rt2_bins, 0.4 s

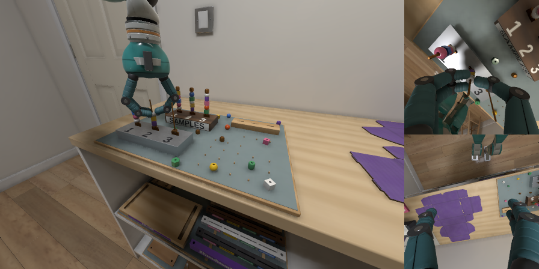R 371 -172 387, 0 0 -100, 0 100 0, 126, tips 0 -75 146, 12 74 147, -12 74 147. L 369 323 73, -6 3 -100, 83 -55 -6, 5, tips 0 12 129, 12 -10 131, -12 -10 130. Base. Head 34 29. Camera 178 51 192, 73 49 -48, 56 -83 0

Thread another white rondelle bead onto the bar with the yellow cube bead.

0 128 128 128 128 128 128 0 128 128 128 128 128 128 128 128 128 128 128 127 128 128 128 229 128 132 128 128 124 128 128 124 128 128 128 128 128 128
